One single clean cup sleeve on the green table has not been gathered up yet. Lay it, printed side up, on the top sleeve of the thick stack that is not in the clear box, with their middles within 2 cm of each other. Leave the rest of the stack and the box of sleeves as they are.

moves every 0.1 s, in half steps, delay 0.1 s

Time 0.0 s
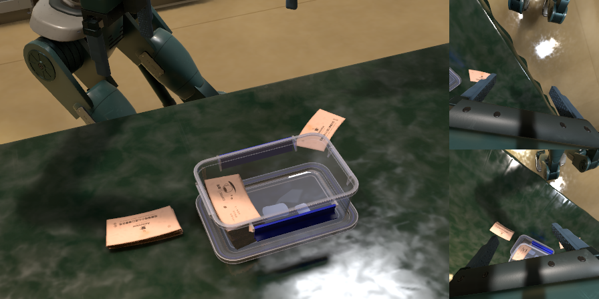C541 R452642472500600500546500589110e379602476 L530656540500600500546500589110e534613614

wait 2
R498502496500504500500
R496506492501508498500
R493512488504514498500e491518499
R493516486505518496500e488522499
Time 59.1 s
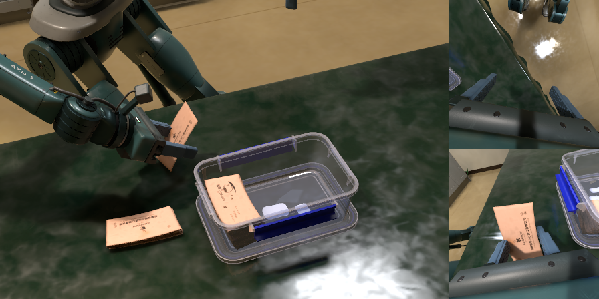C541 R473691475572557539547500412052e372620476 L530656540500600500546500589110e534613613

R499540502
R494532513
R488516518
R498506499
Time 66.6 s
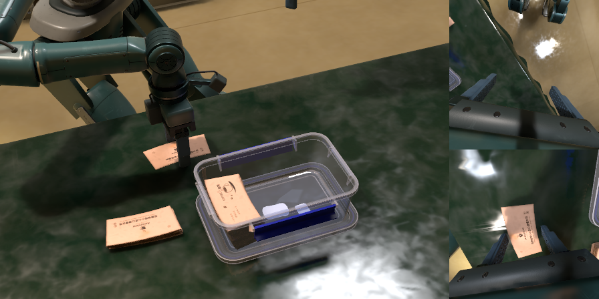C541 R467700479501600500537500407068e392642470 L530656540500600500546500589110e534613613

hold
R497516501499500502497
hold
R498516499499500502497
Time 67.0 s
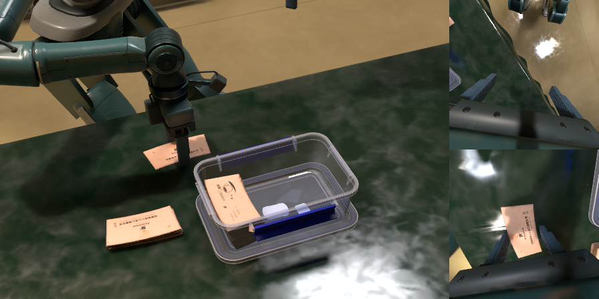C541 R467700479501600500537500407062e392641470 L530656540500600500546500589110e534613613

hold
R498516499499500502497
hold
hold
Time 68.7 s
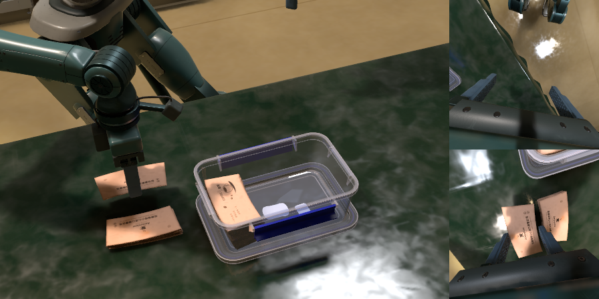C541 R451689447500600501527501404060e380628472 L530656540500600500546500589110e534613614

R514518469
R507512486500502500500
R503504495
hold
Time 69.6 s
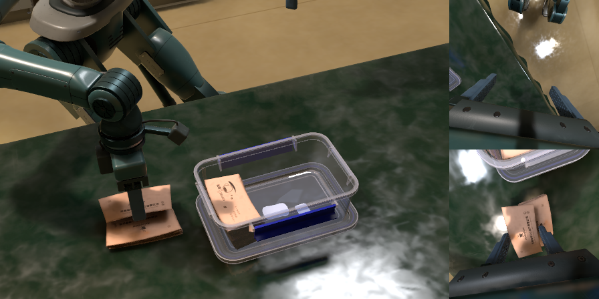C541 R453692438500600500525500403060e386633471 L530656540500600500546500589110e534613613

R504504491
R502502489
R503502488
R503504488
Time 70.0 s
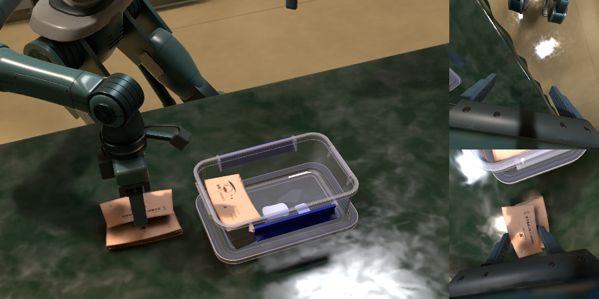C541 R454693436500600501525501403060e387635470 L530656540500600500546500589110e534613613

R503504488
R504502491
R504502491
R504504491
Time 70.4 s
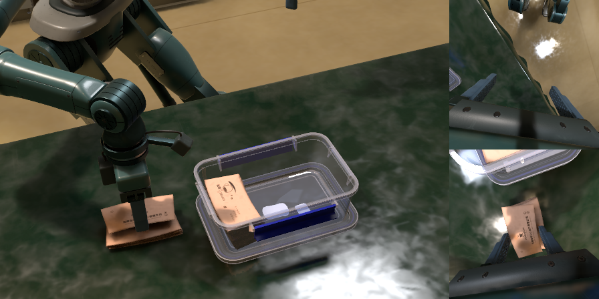C541 R455693434500600501525501403060e389636470 L530656540500600500546500589110e534613613

R503504488
R503504488
R504504491
R501506496
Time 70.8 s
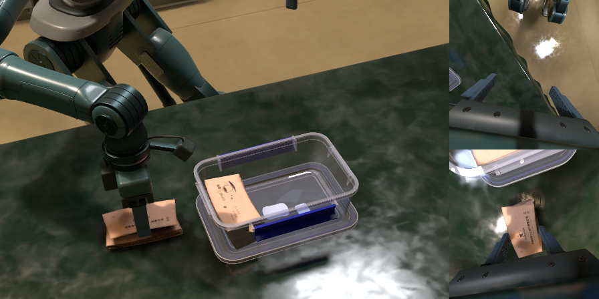C541 R456694431500600501525501403060e391637470 L530656540500600500546500589110e534613613

R500508500
R500510500
R500510500
R500512500
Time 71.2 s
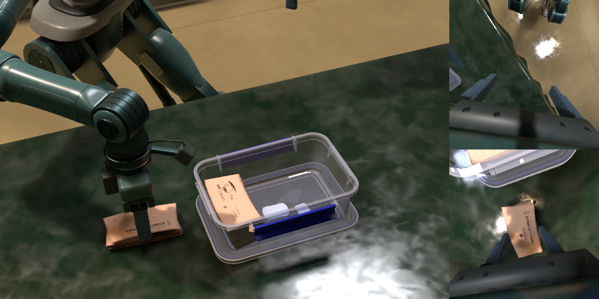C541 R456696431500600501525500403060e392638470 L530656540500600500546500589110e534613613

R500512500
R500512500
R500500500
hold
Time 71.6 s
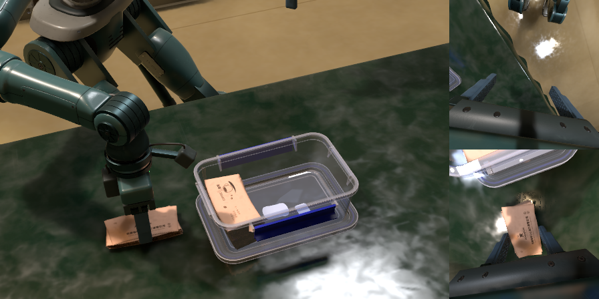C541 R456697431500600500525500403060e392639470 L530656540500600500546500589110e534613613

hold
hold
hold
hold
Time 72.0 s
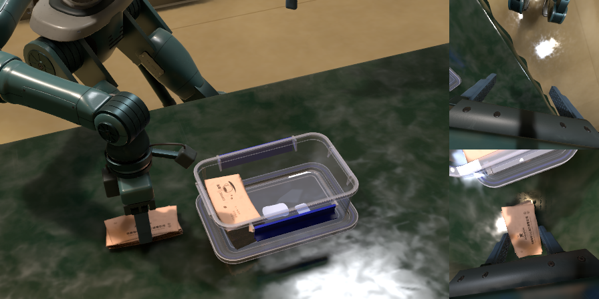C541 R456697431500600501525500403060e392639470 L530656540500600500546500589110e534613613

hold
R500498500
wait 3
R500500500500500500510
hold
hold
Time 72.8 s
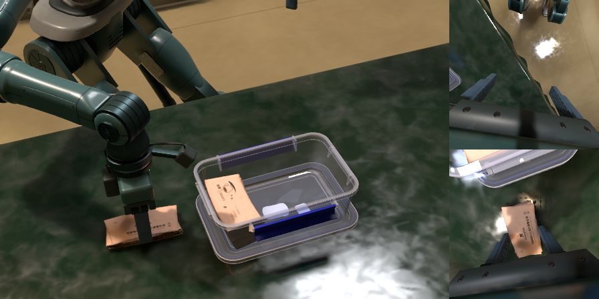C541 R456697431500600501525500403063e392638470 L530656540500600500546500589110e534613613

hold
R500490500500500500506
R500474500
R500450500500500500510
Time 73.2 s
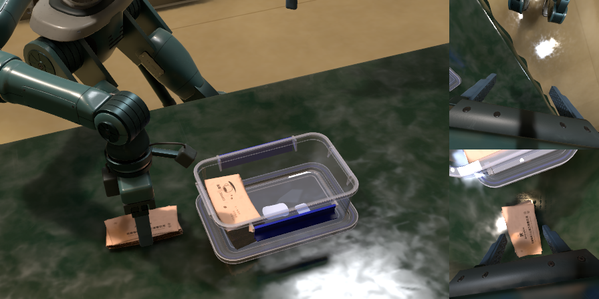C541 R456696431500600501525501403076e392638470 L530656540500600500546500589110e534613613

R500424500
R500410500500500500515
R502412501
R502428501
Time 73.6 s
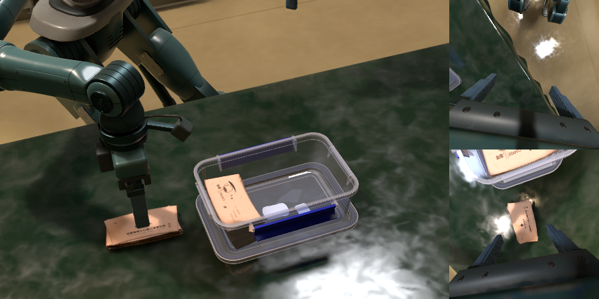C541 R456679431500600500525500403099e392634469 L530656540500600500546500589110e534613613

R502450501
R500470500
hold
hold
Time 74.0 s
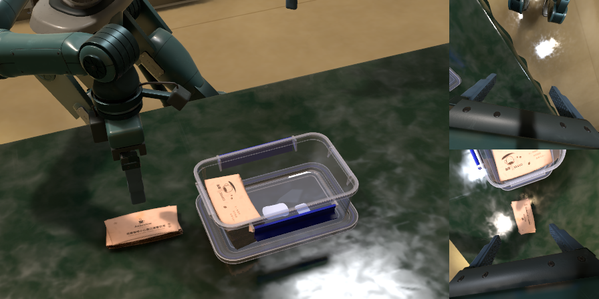C541 R456669431500600500525500403100e394633469 L530656540500600500546500589110e534613613

hold
hold
hold
hold
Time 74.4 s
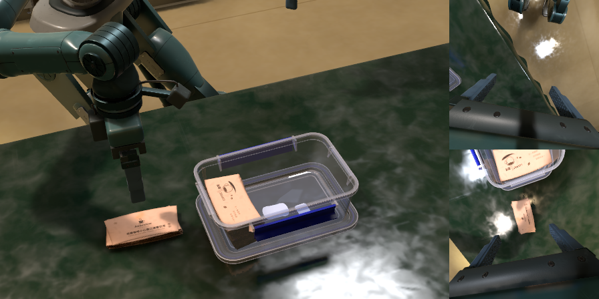C541 R456669431500600500525500403100e394633469 L530656540500600500546500589110e534613613

hold
hold
hold
hold
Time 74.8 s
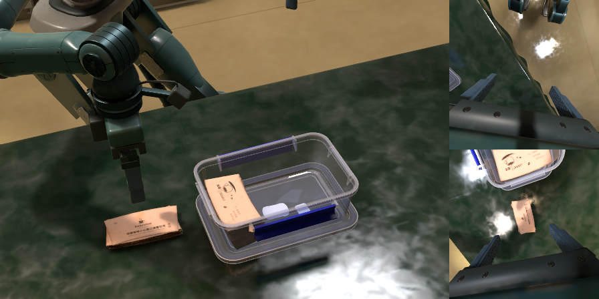C541 R456669431500600500525500403100e394633469 L530656540500600500546500589110e534613613

done
